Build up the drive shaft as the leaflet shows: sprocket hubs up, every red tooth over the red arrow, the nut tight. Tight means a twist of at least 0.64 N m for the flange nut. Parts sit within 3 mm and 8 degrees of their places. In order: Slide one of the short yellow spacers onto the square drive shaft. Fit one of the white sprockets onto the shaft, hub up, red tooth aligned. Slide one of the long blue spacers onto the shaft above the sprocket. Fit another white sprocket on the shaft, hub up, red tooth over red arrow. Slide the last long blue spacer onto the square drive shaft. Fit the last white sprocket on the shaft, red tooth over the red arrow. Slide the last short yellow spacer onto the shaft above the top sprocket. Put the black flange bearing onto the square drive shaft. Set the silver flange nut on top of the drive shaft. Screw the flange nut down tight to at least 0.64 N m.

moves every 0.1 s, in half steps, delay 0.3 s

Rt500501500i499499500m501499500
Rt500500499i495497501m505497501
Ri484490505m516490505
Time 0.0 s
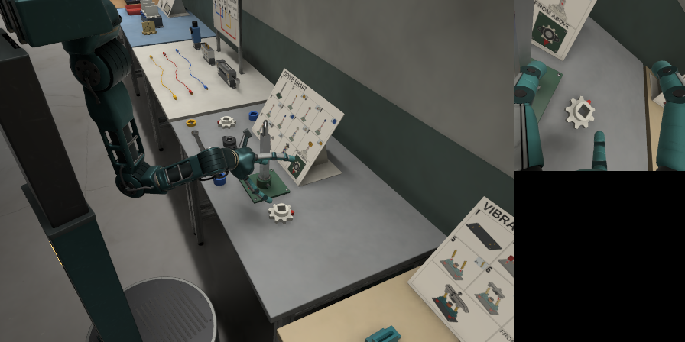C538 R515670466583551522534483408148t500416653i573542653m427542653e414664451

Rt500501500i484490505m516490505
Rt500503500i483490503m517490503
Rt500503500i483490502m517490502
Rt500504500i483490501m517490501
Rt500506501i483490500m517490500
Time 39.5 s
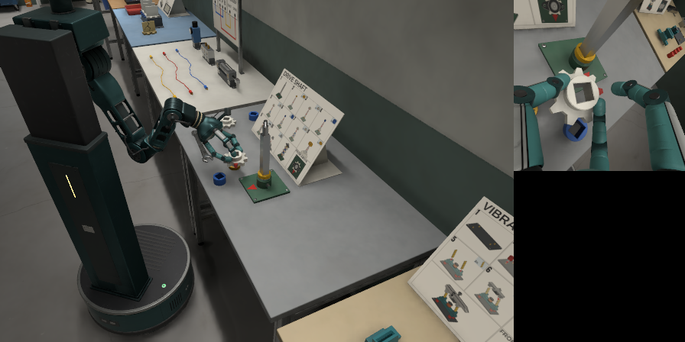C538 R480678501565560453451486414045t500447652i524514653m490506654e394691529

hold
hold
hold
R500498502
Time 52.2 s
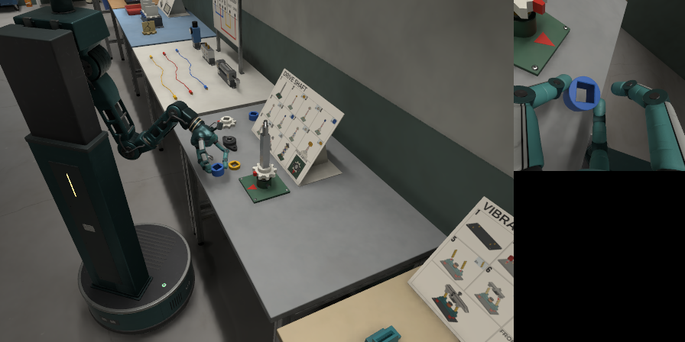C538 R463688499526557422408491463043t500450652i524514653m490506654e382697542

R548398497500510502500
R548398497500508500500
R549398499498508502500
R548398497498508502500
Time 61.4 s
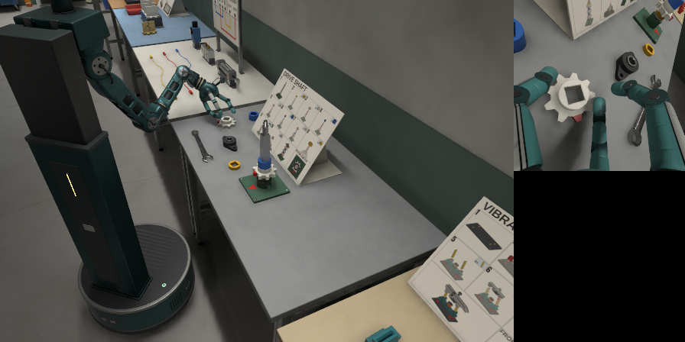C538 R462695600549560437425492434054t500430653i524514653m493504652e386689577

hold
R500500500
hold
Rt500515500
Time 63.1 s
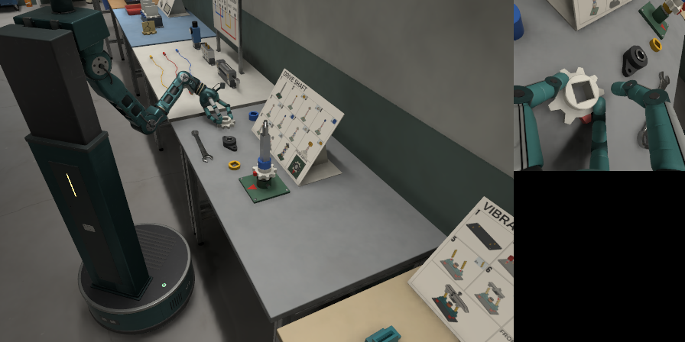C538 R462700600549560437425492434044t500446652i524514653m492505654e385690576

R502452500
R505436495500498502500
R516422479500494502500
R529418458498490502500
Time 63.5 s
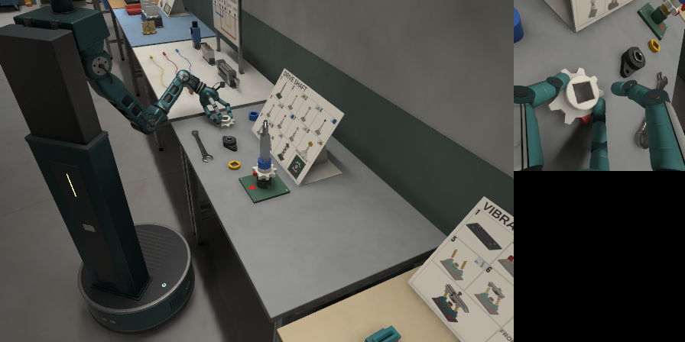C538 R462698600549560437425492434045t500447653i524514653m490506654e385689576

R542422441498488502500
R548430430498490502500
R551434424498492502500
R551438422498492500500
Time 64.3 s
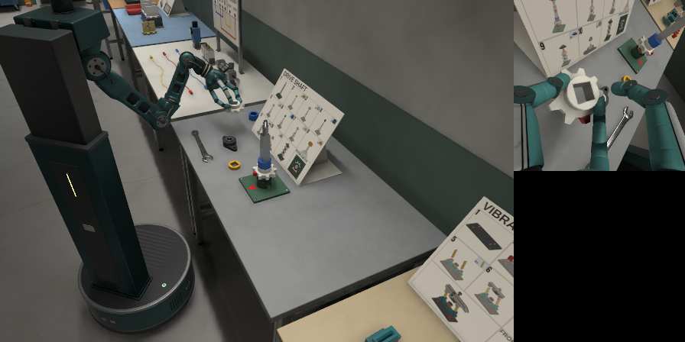C538 R476669580554561442433489426045t500447653i524514653m490506655e400683575

R545446412498492500500
R543446413498492500500
R541446411498490500500
R538446410498490500500
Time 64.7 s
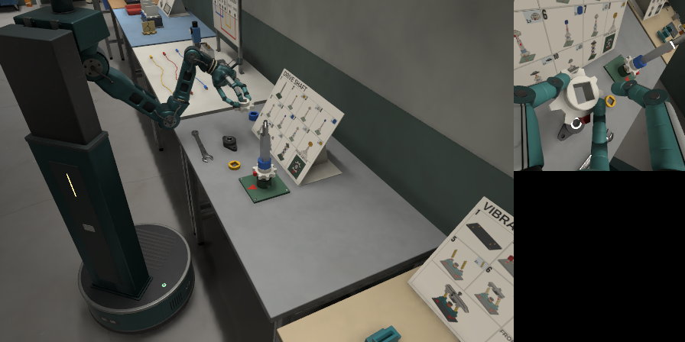C538 R486657563557560444438487423045t500447653i524514653m490506655e413678568

R536446408498490500500
R534444408498490500500
R530446407500488498500
R525446406500488498500
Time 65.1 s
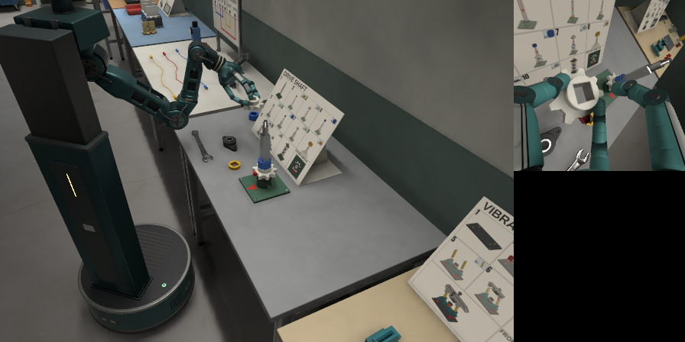C538 R494647546560560447443486419045t500447653i524514653m490506655e425670555

R523450402498488500500
R520452401498486500500
R518458397498484500500
R513466396498482500500
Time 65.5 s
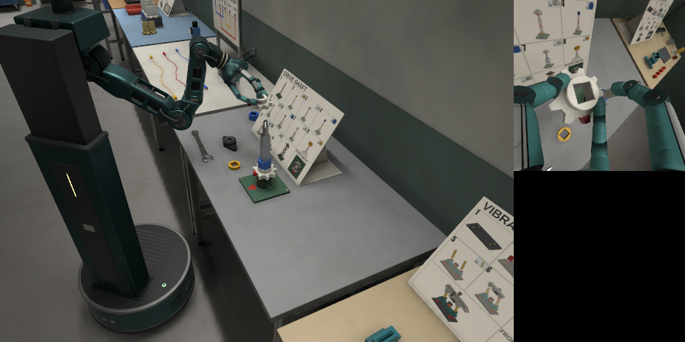C538 R502635524565559452450485414045t500447653i524514653m490506655e433660539

R510486399496478501500
R506504409496474503500
R502524443498480502500
R500536476500488500500
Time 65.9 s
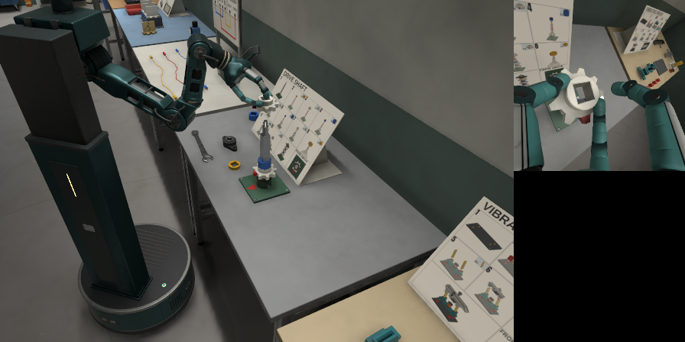C538 R506626503570559459461483410045t500447653i524514653m490506655e435650519

R500540498500494500500
R500530502
R500514502
R498506500
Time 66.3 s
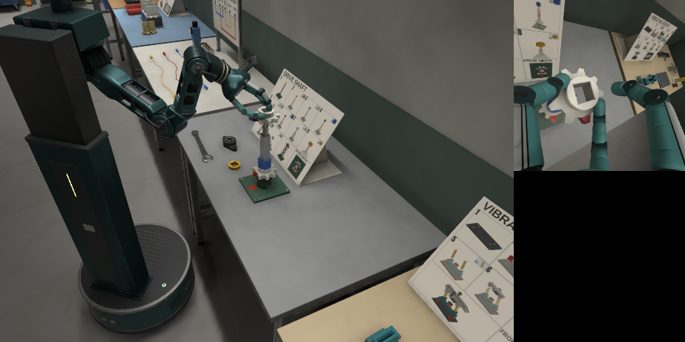C538 R507630490574559468474482405045t500447653i524514653m490506655e430650508

hold
hold
hold
R500498500
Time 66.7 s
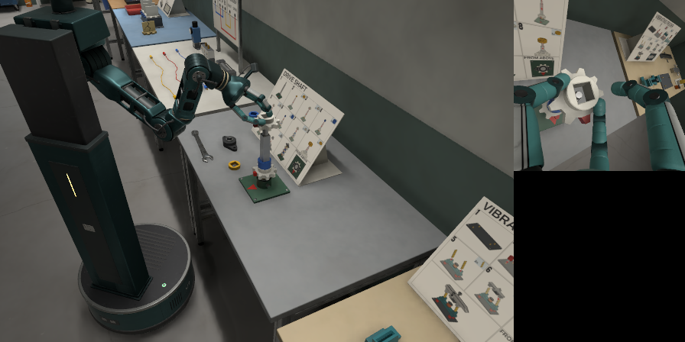C538 R507634490574559469475482405045t500447653i524514653m490506655e429653508

R500504500
R498514500502500498500
R498522502
R498528500503502495500
R498528500
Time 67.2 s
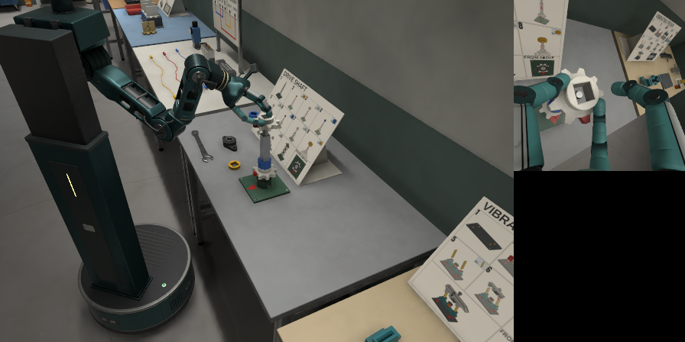C538 R507635490574559469475482405045t500447653i524514653m490506655e428653508

R498528500
R498522500
R498520500
R500516500
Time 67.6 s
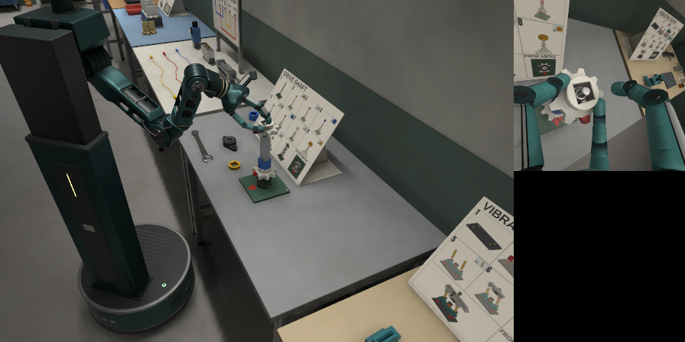C538 R507641491575558469474484405045t500447653i524514653m489506655e426658509

R500516500
R500522502
R498532502
R498546500
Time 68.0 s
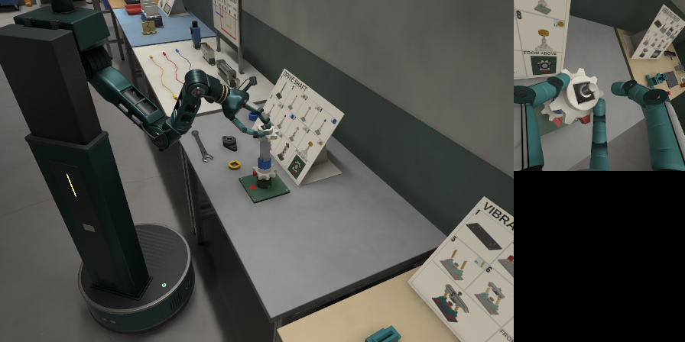C538 R507644490575558469474484405045t500447653i524514653m489506655e424661510

R500560500
R500568500
R500566500
R498554500
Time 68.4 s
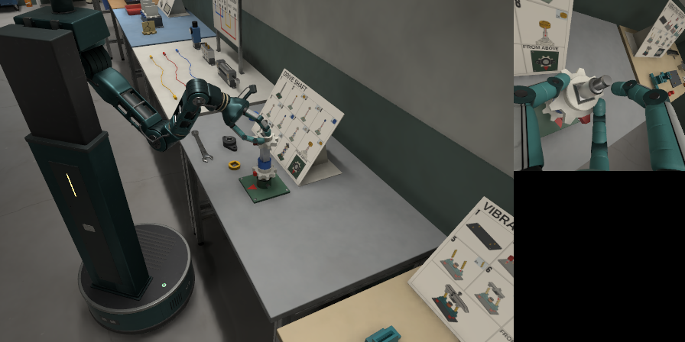C538 R507653491575558469474484405045t500447653i524514653m489506655e421666512

R498536500
R498522500
R500516500
R500512498
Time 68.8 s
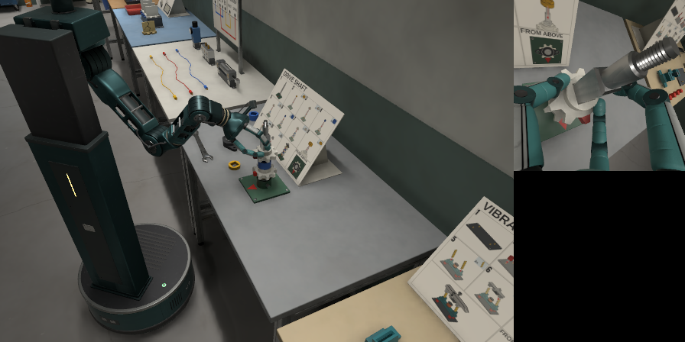C538 R507665491575558469474484405045t500447653i524514653m489506655e416673515

hold
R497500496
hold
hold
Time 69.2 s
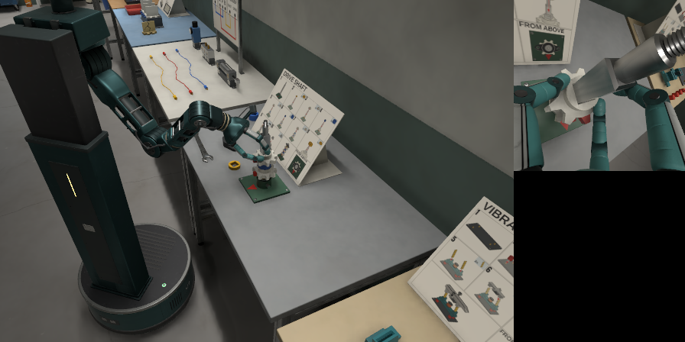C538 R507669490576558469474484405045t500447653i524514653m490506655e414675516

Rt500488500m505497497
Rt500480498m506496496
Rt500477496m507496495
Rt500485498m506496495
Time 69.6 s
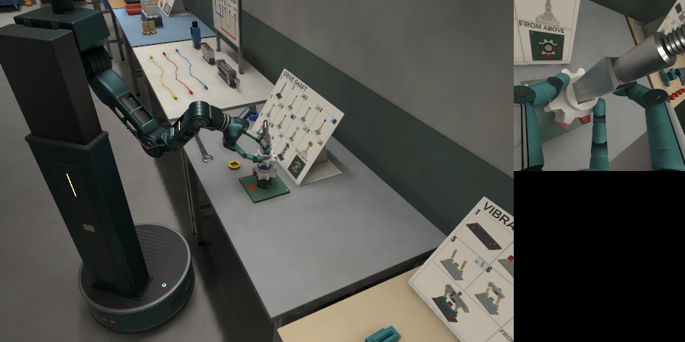C538 R507669490576558469474484405045t500447653i524514653m490506655e414675516

Rt500499501
Rt500507502m502499498
Rt500508502m500500501
Rm498501503
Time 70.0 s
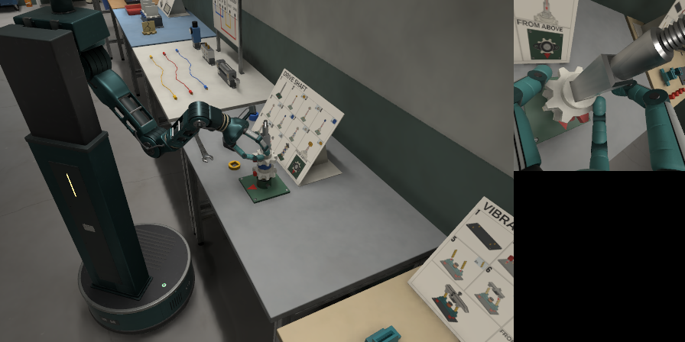C538 R506669490575558469473484405057t500423650i524514653m495503651e414675515

hold
Rt500501500m498501503
hold
Rm500500499
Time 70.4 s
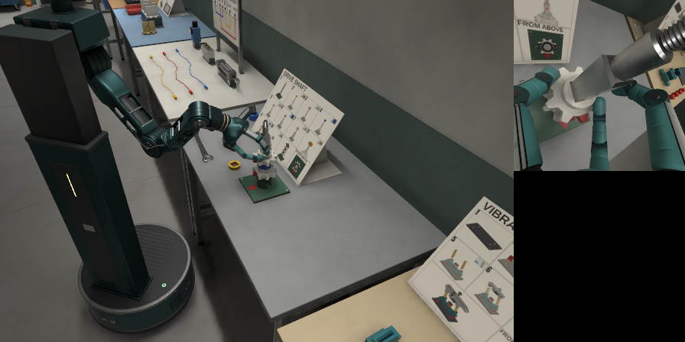C538 R506669490575558469474484405053t500431653i524514653m493504653e414675515

Rm502499497
R494494499
R484486501m502499497
R463476511m503498497
R445472522m501500500
R441474541500508500500m499501502
